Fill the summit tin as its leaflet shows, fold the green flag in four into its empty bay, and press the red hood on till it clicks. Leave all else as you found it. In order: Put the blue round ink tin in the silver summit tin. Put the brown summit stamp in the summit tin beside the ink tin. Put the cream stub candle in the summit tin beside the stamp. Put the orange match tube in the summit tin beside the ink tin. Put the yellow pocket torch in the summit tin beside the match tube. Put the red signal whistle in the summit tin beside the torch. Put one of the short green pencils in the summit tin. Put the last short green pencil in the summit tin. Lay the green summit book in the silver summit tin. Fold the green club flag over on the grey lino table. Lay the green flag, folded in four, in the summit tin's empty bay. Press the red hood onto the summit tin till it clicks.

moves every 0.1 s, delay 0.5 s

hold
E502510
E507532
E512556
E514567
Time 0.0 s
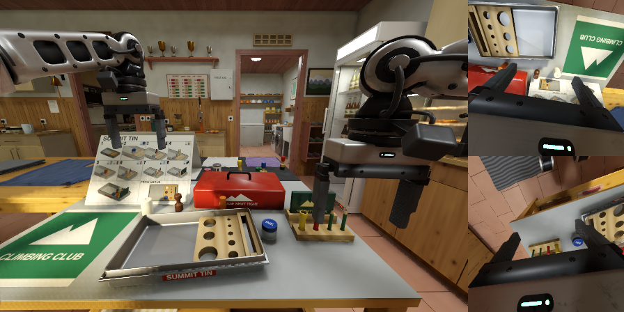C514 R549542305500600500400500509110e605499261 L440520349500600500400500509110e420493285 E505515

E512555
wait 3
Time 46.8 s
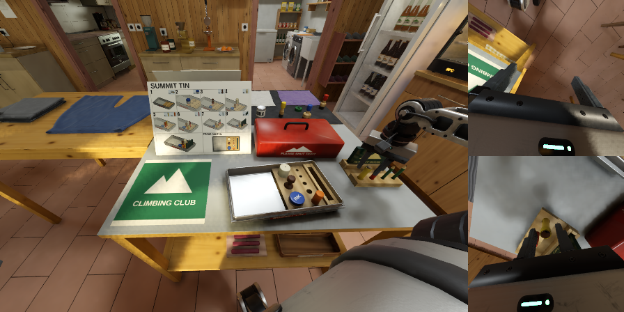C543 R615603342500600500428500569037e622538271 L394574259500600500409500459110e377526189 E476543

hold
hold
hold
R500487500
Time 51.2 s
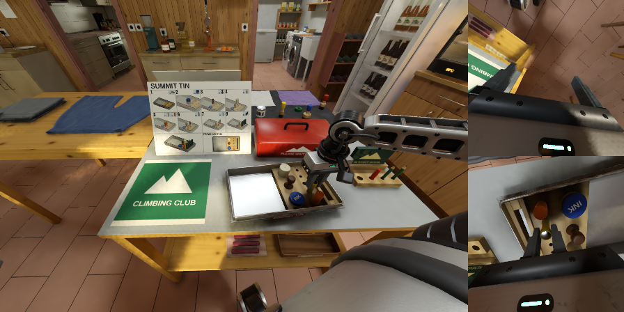C543 R564604327500600500401500487030e619534283 L394574259500600500409500459110e377526189 E476543

R512469503500502500500e504506487
R521474505500507500500
R528486507500513500500
R534496508500517500500
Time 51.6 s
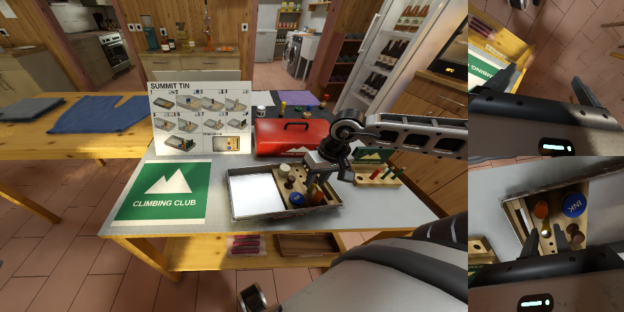C543 R564602327500600500401500487030e619534283 L394574259500600500409500459110e377526189 E476543

R539499509500518500500
R542499510500518500500
R543500511500518500500e502506487
R543500511500518499500e501507491
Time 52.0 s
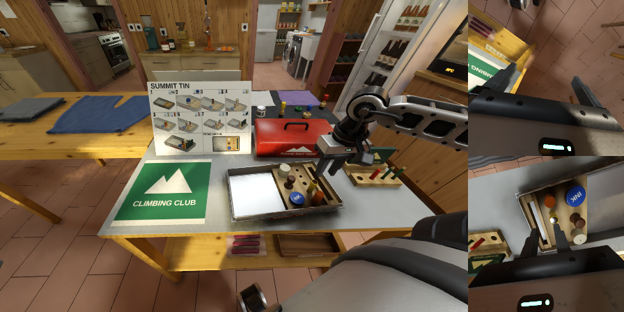C543 R570590329500600500400500494030e621536278 L394574259500600500409500459110e377526189 E476543

R543500511500518499500
R544500510500518500500
R544500510500518500500
R542499510500518499500
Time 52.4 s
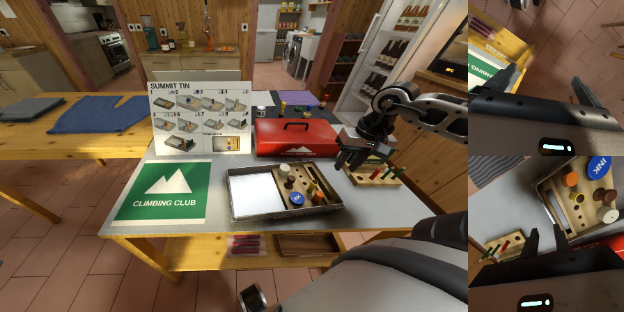C543 R587590333499600500402499520030e623537270 L394574259500600500409500459110e377526189 E476543

R540500510500518499500e499501505
R535502509500516500500
R527507507500512500500
R518514504500507499500
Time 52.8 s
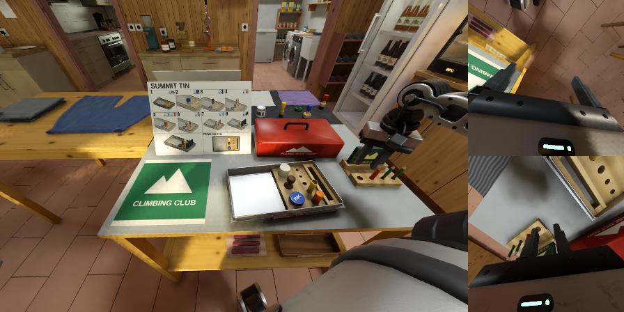C543 R605590337499600500411499546030e623539267 L394574259500600500409500459110e377526189 E476543

R510519503
R505517501
R501509500
R500502500
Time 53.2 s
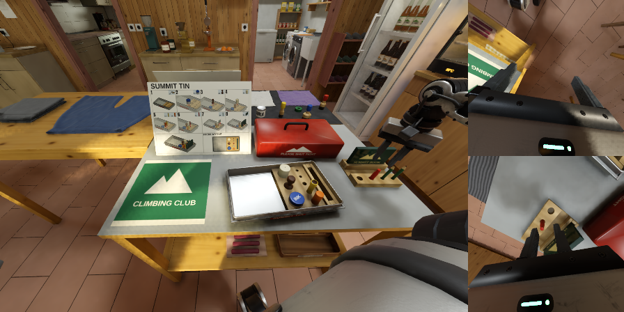C543 R622590341499600500425500566030e623539269 L394574259500600500409500459110e377526189 E476543

hold
hold
R500511500
R499523499
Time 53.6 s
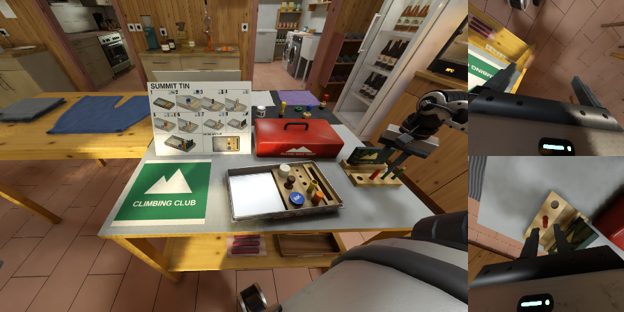C543 R626597342500600500428500569030e622538270 L394574259500600500409500459110e377526189 E476543

R500527498e500502501
R500523498e500503501
R500514499e500503500 Le500497501
hold
hold
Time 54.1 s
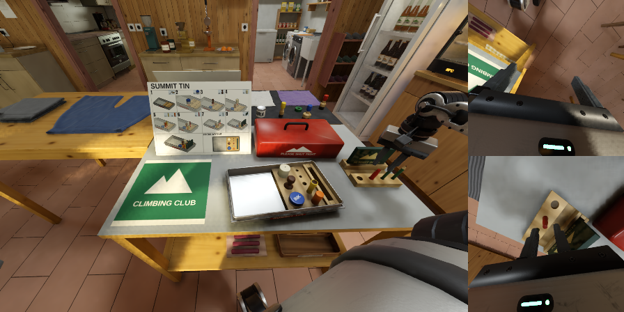C543 R626599342500600500428500569030e623538270 L394574259500600500409500459110e377526189 E476543

R500501499500500500470
R500500500
hold
hold
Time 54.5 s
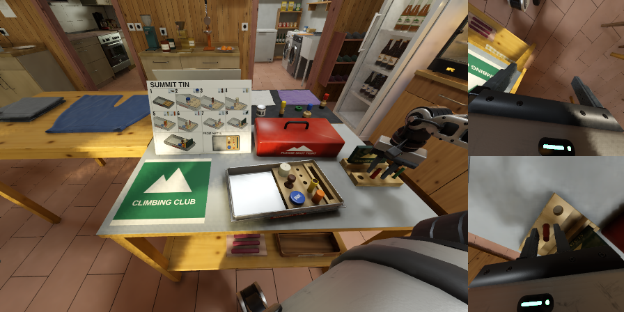C543 R625607341500600500428501569030e622538271 L394573259500600500409500459110e377525189 E476543

hold
hold
R500488500
R498476500
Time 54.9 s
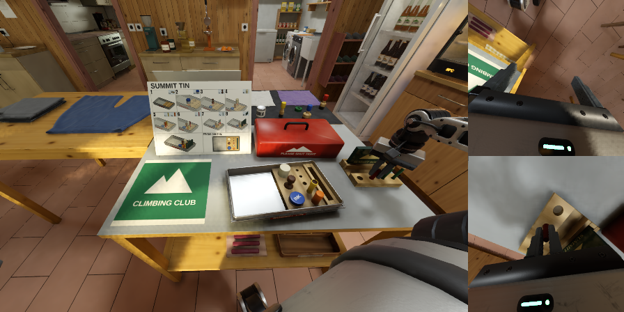C543 R626608341500600500428500569012e622539271 L394574259500600500409500459110e377525189 E476543

R490470499500499500500
R481471498500497500500
R469481497500492500500
R459491496500487500500e500502499
R452496496500485500500e499502504
R448497496500486501500e499498507
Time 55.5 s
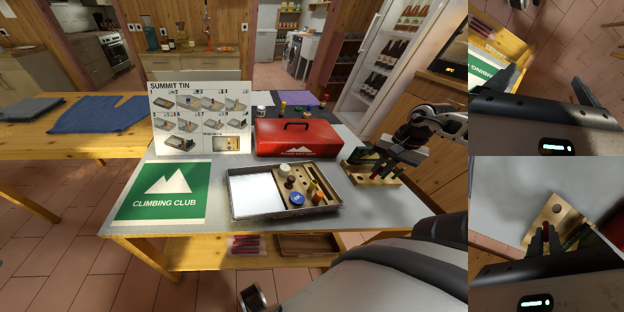C543 R625603341500600500428500569012e623539270 L394574259500600500409500459110e377525189 E476543

R447498495499486501500e498496512
R447499495499486500500e497496516
R448498495500486500500e496495518
R449498495500485501500e494494522
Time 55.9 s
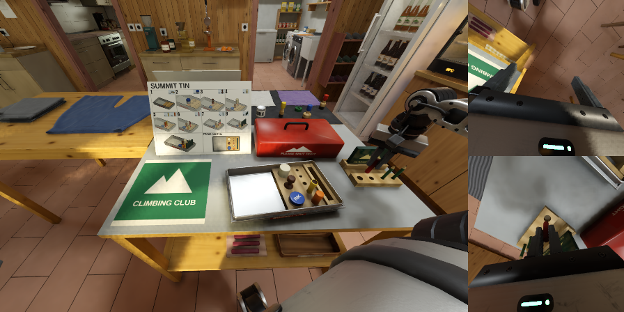C543 R613595340501600500420500561012e623538268 L394574259500600500409500459110e377525189 E476543

R451498496500485501500
R456501496500486500500
R465506496500490500500
R475513497500494501500
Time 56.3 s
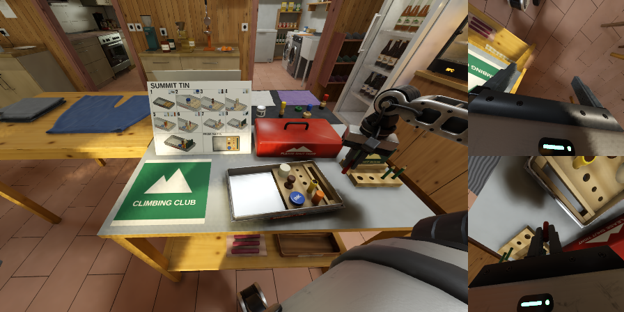C543 R590594338501600500409501542012e622537273 L394574259500600500409500459110e377525189 E476543

R486519499
R494521500
R498513500500500500500
hold
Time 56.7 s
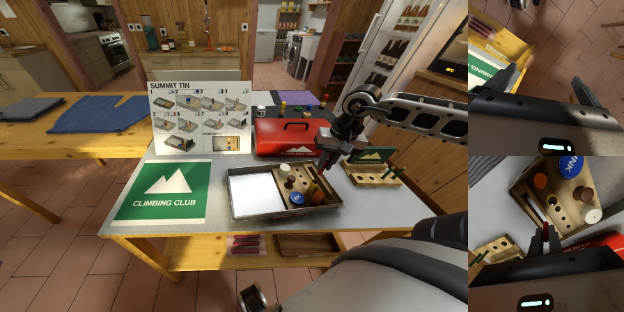C543 R570593336501600500402501522012e619534284 L394574259500600500409500459110e377525189 E476543

R500500500
hold
hold
R500503500
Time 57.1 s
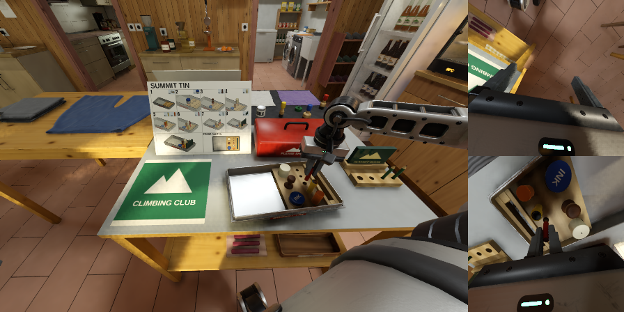C543 R562600335500600500401500517012e616533289 L394574259500600500409500459110e377525189 E476543

R501507499
R501510499
R500511499
R500512500
R500513500
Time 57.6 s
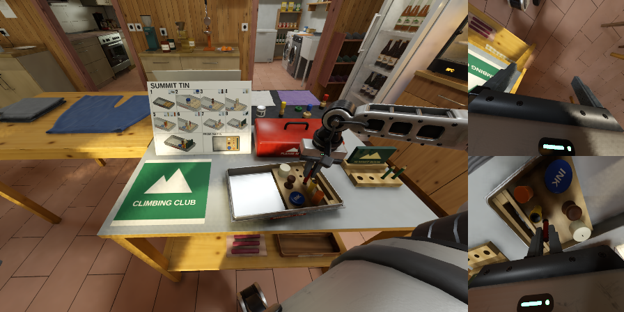C543 R562601335500600500401500517012e616533289 L394574259500600500409500459110e377525189 E476543

R500509500
hold
hold
R500500500500500500510
